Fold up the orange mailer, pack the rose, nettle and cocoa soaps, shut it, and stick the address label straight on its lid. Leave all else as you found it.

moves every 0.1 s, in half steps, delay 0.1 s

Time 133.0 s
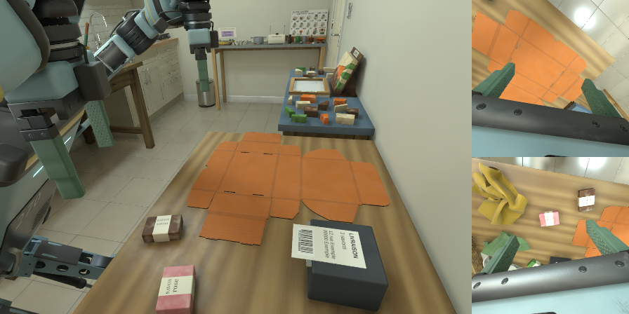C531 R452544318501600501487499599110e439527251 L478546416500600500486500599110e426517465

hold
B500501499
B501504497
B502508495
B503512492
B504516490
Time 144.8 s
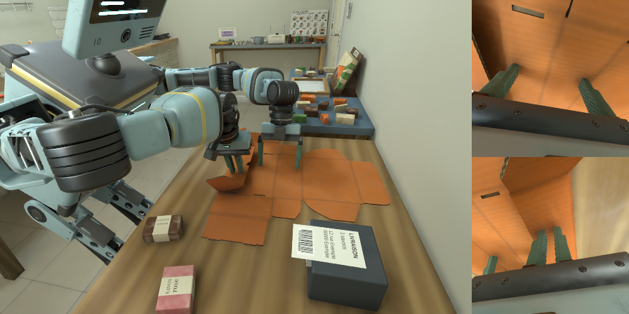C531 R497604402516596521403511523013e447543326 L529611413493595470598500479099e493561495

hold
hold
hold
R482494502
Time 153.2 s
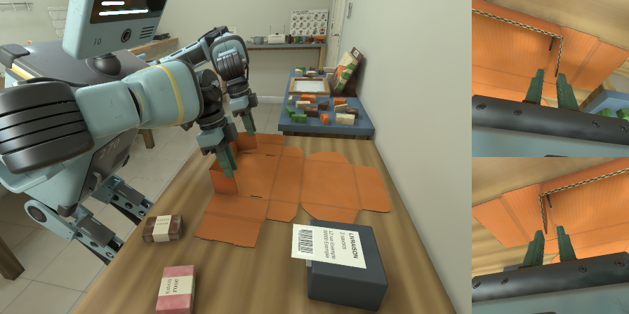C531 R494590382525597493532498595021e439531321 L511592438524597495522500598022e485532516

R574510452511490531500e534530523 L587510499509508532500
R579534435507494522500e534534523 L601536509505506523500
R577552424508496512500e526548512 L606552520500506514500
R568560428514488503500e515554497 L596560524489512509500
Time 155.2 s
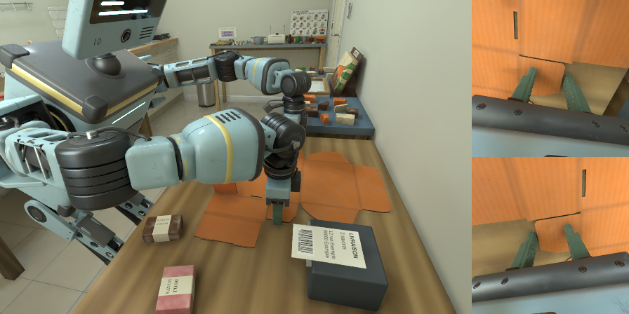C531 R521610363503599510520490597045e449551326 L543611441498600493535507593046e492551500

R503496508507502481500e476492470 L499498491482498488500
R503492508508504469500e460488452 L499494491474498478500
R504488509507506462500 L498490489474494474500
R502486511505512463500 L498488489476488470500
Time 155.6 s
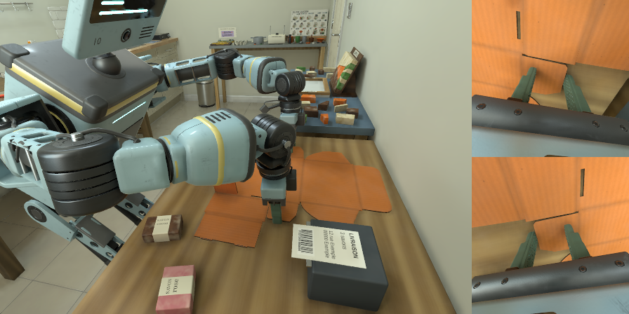C531 R521609364515598511520486597046e445550321 L543611440507599485534512593046e491551508

R506484513503522465500 L499484487478478469500
R506482513504526469500 L499482487479474478500
R504478509510520479500 L497478488477480491500
R503472512520510490500 L494472487478490502500
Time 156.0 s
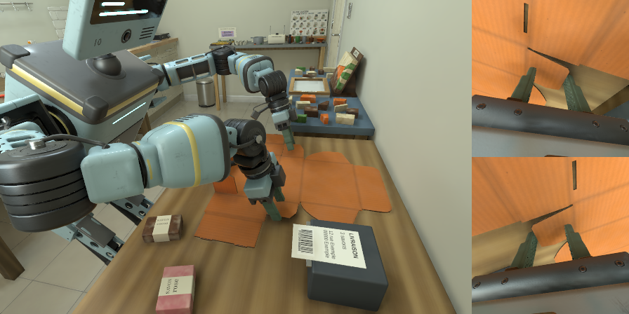C531 R522606364540591508531479593046e438548314 L544608440531592475523519595047e488549519

R504468517527500494500 L493468481476502511500e494504520
R506466527532490498500 L490466473473510517500e498506511
R510464541532482506500 L486464459475518523500
R514468551532478513500 L485468450481522526500
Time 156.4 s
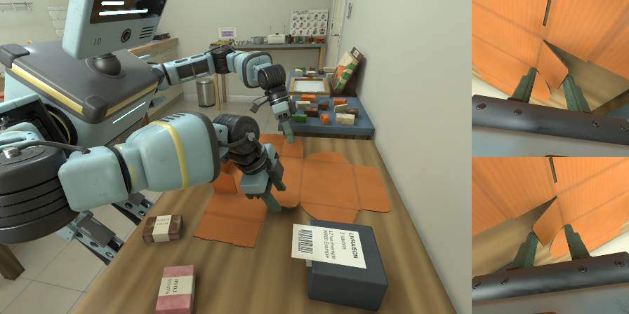C531 R522599366544587522531462587045e434549311 L543601437526588460520535591045e487549523

R518476557530480517500 L484476441485520529500
R519490559525484520500 L483488440491516530500
R520504561519486521500e550514551 L483504440497514528500
R517520556512488519500e548516552 L483520444501512523500
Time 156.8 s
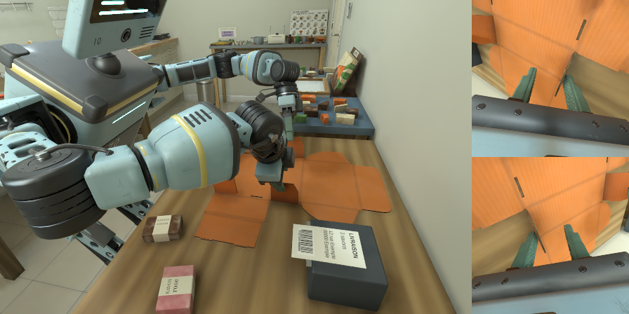C531 R525594378529584545524448582045e442553317 L539596425501586449524550583045e491553513

R514532548506490513500e539518546 L486532452501508516500
R512536537503494508500 L490536462500506507500
R509536525 L493536474501502502500
R503524512497500502500 L497522488504500500500
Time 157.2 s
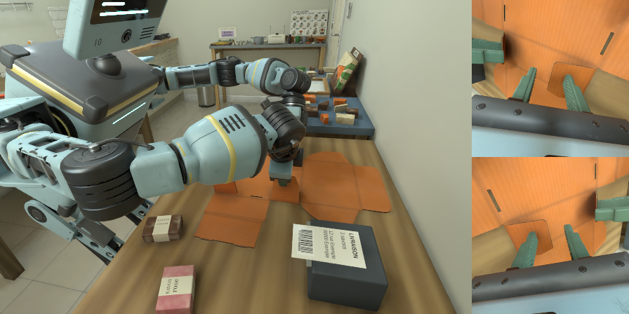C531 R528599389516584552524446581045e450556327 L536602414486585449523553582045e493558500

R500496496486500504500 L502496503514500496500
R494474480475500506500 L506474520523500492500e496454483
R489468469469500508500 L510468534531498489500
R473480477460500512500 L519478540536500489500
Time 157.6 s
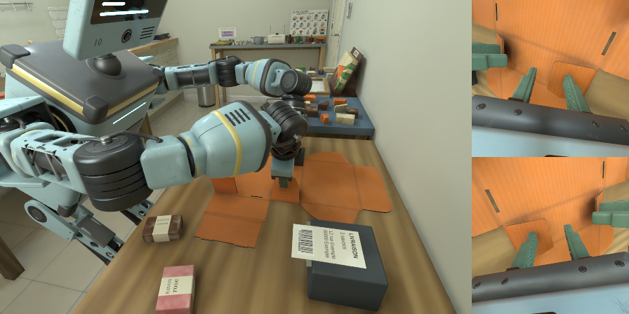C531 R528600388513589543525455586044e452553330 L537602415488590458525544587045e492554496

R442502506441500519500 L533498540539500487500
R417516537438500518500e518442557 L543510537541498486500
R411524550463500509500e501460523 L543512534539498487500
R411530550488500503500e491482494 L533510526533500488500
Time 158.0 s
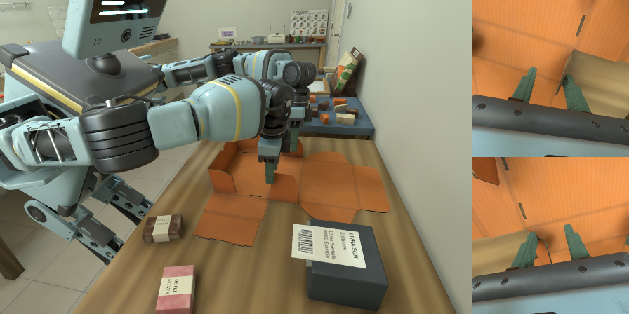C531 R517599389502600507528493596045e454542339 L543601423497599485526515595045e491548487

R420536546e496500491 L516504511
R438534540e498504494 L505502504505500497500
R469518525
R493504507501500502500 L500502500
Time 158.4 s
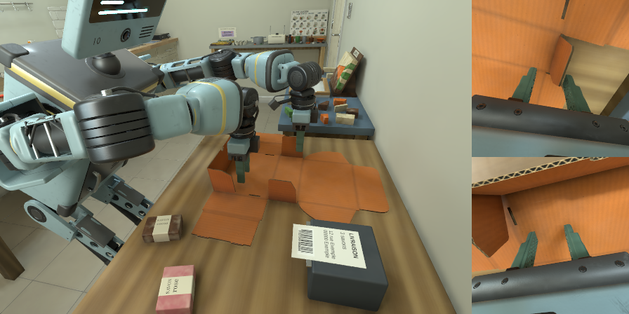C531 R500606399501600501528499596044e453540338 L547601427502600500527499596045e490547479

hold
hold
R496512505501502502531 L498500501498504501460
R492524510501504502500 L496500500498506501460
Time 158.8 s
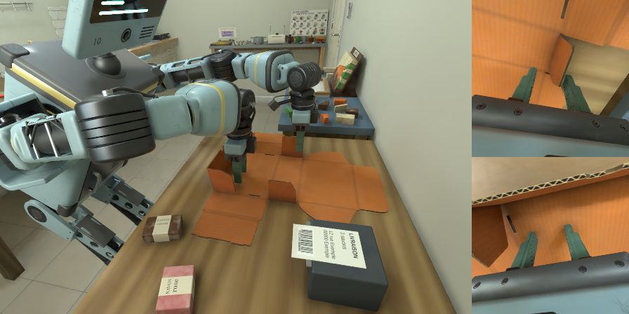C531 R499607400501600501528499596044e453540338 L547602427502600500527499596045e490547480

R494524509 L497500502499504503462
R498518504
L500500500500500500500
R499516498
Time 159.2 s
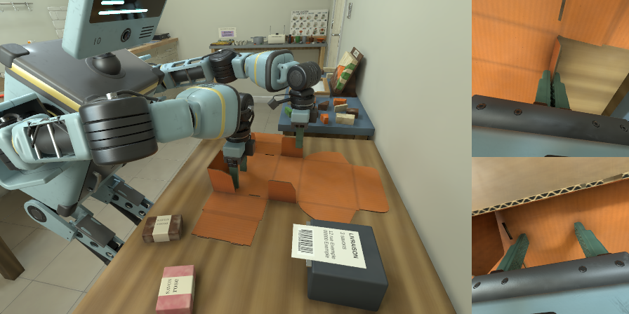C531 R498610401501600502530498595075e454542339 L547601427501600499529500596003e490547480

hold
hold
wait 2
L494496502500500500507
L488488503
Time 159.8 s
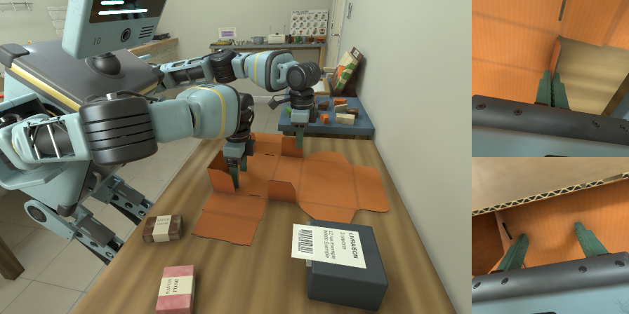C531 R498610401500600502530498595075e454542339 L546601427502600499529500596002e490547480

L475478506500500500500
L466472510499500498507
L454474513498502497500
L443478515497502495500e496466567
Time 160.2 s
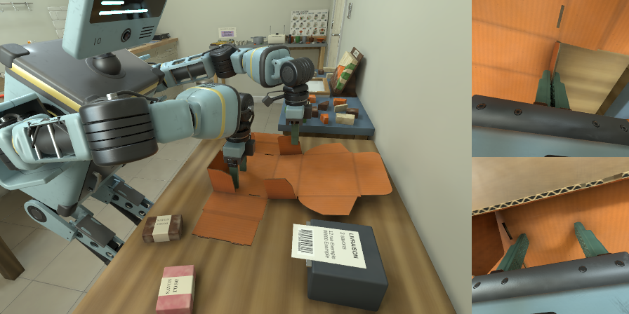C531 R498610402500600502529498596075e454542338 L543598429505600499528500596003e490544488

L438488514497502495500e492468565
L436498515496502493507
L440510515495504489500
L445520514495504489500
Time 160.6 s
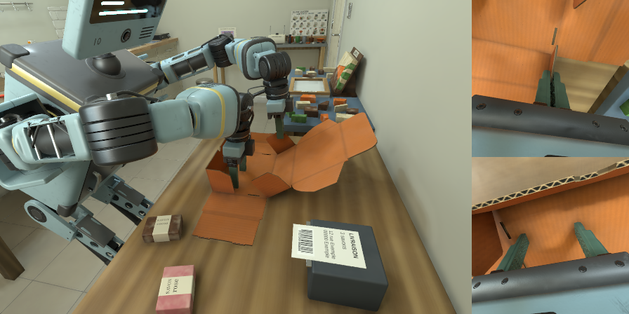C531 R498610402500600502529498596075e454542338 L531595432512599497528500596003e489537502

L453528511497502492500
L464530507498502494500
L474530505498502497500
R501516497 L482530502499502498500
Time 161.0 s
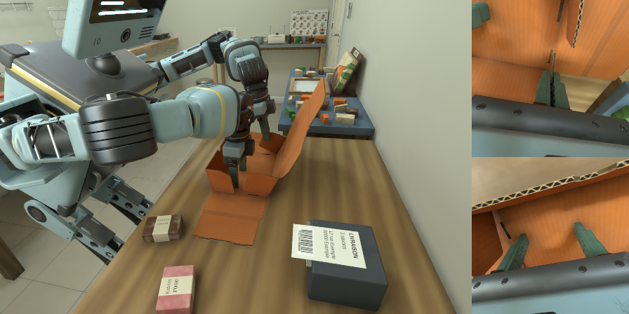C531 R498610402500600502529498596075e454542338 L522598435522597494528500596003e487536511

L488526500e499500503
L494524499e500500500
L499518498e502504499
Le503510498
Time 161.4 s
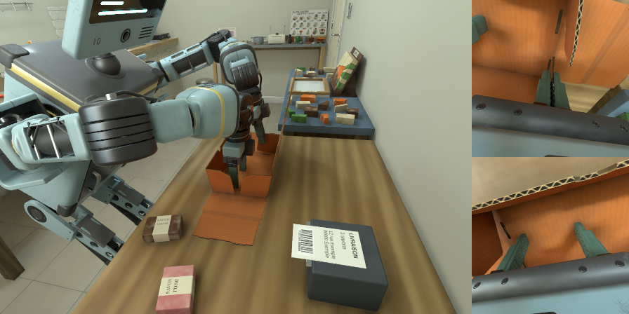C531 R498610402500600502529498596075e454542338 L519601436524597493528500596003e487536513

hold
hold
hold
R501460497501502502460e492474498 L503512498501502502490
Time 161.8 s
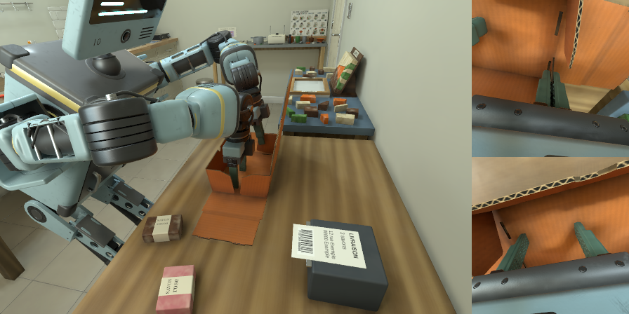C531 R498610402500600502529498596075e454542338 L519601436524597493528500596003e487536513

R501404494501502502460e482448497
R502374484502500499460e473438491
R494390466500500500460
R489434424500498500468 L500506500502500506500
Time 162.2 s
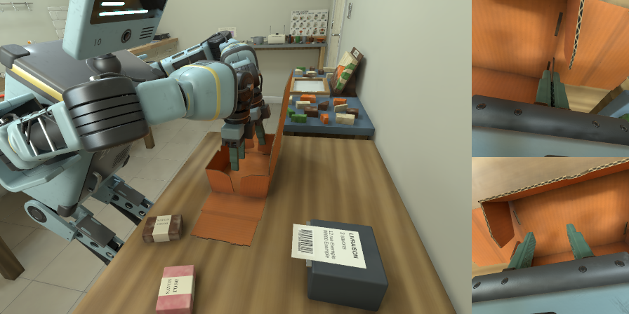C531 R498593400500600502529498596044e451534338 L519602435524597493529500596002e487536513

R481482386500496500500 L502502499502500511500
R479506368500496500500e436516408 L502500499503500512500
R478514369500496500500e434520416 L500500500502500511500
R474528374500494500500e435526425 L500500500
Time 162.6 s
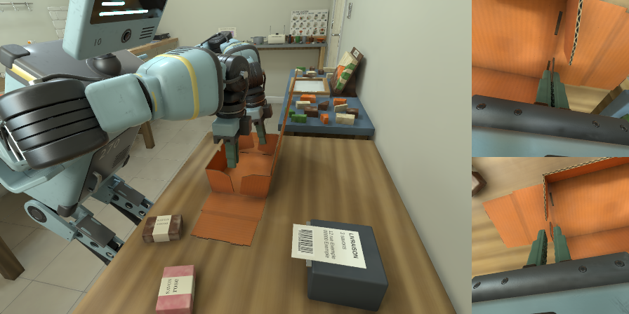C531 R494585378501600502527498596012e440533322 L520601435519598494529500596002e487537512

R470544379498490501500e434536431
R469554382498490501500e434540438
R471558392500490500500e439538449
R478570421
